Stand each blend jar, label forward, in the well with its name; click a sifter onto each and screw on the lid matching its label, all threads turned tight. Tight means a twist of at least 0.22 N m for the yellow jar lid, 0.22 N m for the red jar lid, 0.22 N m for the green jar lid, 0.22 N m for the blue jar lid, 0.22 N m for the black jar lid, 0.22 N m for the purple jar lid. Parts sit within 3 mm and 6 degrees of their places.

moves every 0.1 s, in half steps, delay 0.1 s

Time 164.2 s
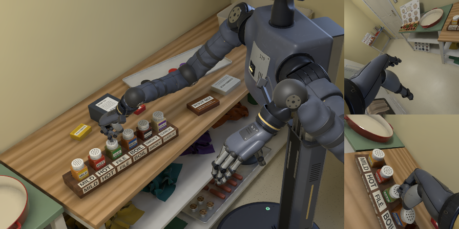C537 R423778580496600498402497519000t521544580i518544623m506544574r490540566l477539559e498748638 L529693448500600500596500529096t515512623i521394624m504394625r487393622l472396602e610697443

hold
R506536500
R506520500i499504502
R502506501i499504502
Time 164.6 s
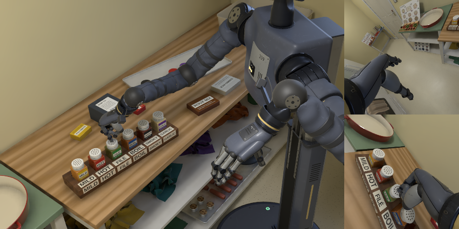C537 R424778580498600499402498519000t521544580i518546624m506544574r490540566l477539559e498748638 L528693447500600500596500529096t515512623i521394624m504394625r487393622l472396602e610697443

R503494503i499506502
R513486512503502499500i499506502
R525482522500504500500i499503501
R541488536500508500500i500498499
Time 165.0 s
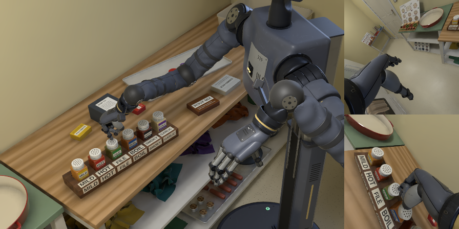C537 R427776582500600500402500520000t521544580i517552626m506544574r490540566l477539559e498749640 L528693447500600500596499529096t515512623i521394624m504394625r487393622l472396602e610697443

R552496550500510500500e527512548
R552506550500510500500e531512549
R544512541501510498500i500498500e530510539 L499500502
R526526523i500497499
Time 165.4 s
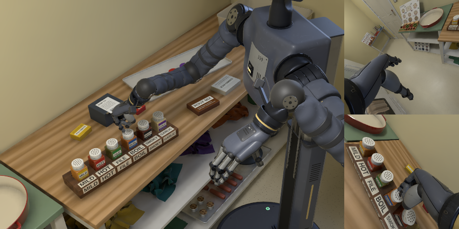C537 R438776592500600500404500528000t521544580i517548624m506544574r490540566l478539559e505752650 L528693448500600500596500529096t515512623i521394624m504394625r487393622l472396602e610697443

R509536505i500498500
R504540499i500501501
R508550496
R508550496
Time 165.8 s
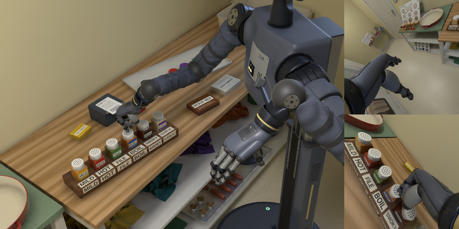C537 R438778593497600499404498529000t521544580i518544623m506544574r490540566l477539559e507752651 L528693448500600500596500529096t515512623i521394624m504394625r487393622l472396602e610697443

R509550497
hold
hold
R509520497i499506502
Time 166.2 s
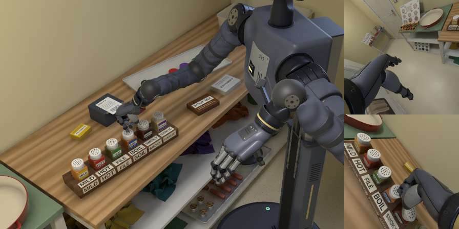C537 R438778593496600499404497529000t521544580i518543623m506544574r490540566l477539559e507752651 L528693448500600500596500529096t515512623i521394624m504394625r487393622l472396602e610697443

R509496499i499507502
R512486510502502494500i499504501
R522482524501506498500i499502501
R541486538500508500500i500497500
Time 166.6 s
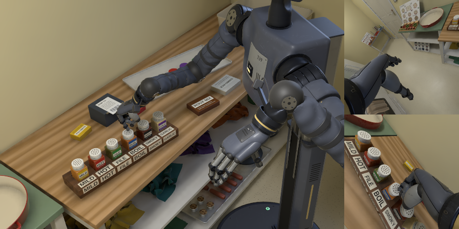C537 R441776595501600500405501530000t521544580i517551625m506544574r490540566l477539559e508753652 L527693447501600501596499529096t515512623i521394624m504394625r487393622l472396602e610697443

R554494548500510500500e531502547
R550504549502510501500i500498499
R539512542502508501500
R523524522500506500500i500500501
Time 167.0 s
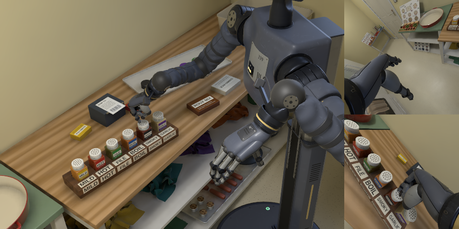C537 R452776605500600500407500537000t521544580i517548624m506544574r490540566l478539559e515753662 L528693448500600500596500529096t515512623i521394624m504394625r487393622l472396602e610697443

R509536505
R504538499501500498500i500501501
R507544498i500503501
R506546495
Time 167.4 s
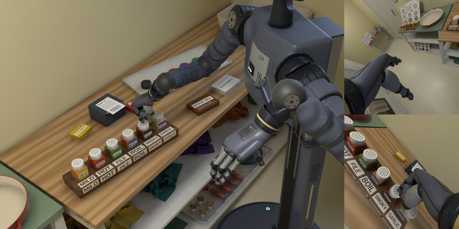C537 R452778606497600499408497539000t521544580i518545623m506544574r490540566l478539559e518754663 L529693447500600500596500529096t515512623i521394624m504394625r487393622l472396602e610697443

R508546496
Ri499505502
Ri499506502
R508542494i498507502
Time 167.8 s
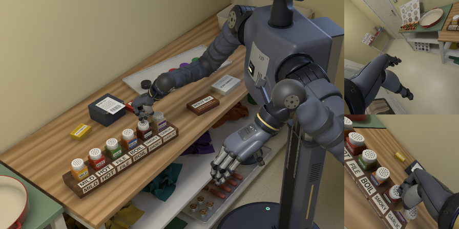C537 R452778606496600499408497539000t521544580i518544623m506544574r490540566l478539559e518754663 L528693448500600500596500529096t515512623i521394624m504394625r487393622l472396602e610697443

R506520495
R504496501i498509503
R509486511502502494500i499506502
R522480524501504498500
